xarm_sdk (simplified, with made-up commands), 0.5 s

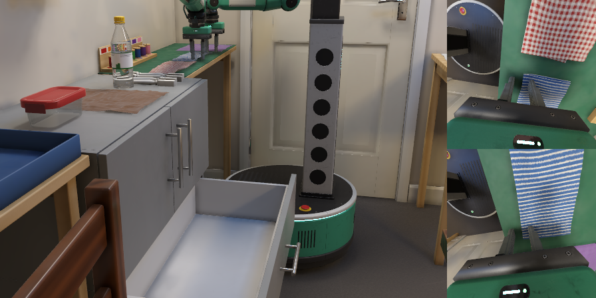R 383 -199 819, 0 0 -100, 100 0 0, 30. L 391 4 818, -1 0 -100, 100 0 -1, 31. Base. Camera -172 2040 1127, 21 -92 -32, -98 -22 0
right.set_servo_cartesian([383.5, -198.9, 818.8, -179.8, -0.2, 90.0])
right.set_gripper_position(231)
left.set_servo_cartesian([391.4, 4.4, 818.0, -179.4, 0.1, 90.1])
left.set_gripper_position(237)
base.move(0.0, 0.0, 0.0)

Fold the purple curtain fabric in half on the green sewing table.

right.set_servo_cartesian([383.5, -198.3, 830.2, -179.8, -0.2, 90.1])
right.set_gripper_position(275)
left.set_servo_cartesian([391.8, 4.7, 829.4, -179.8, 0.0, 90.1])
left.set_gripper_position(283)
base.move(0.1, 0.0, 0.0)
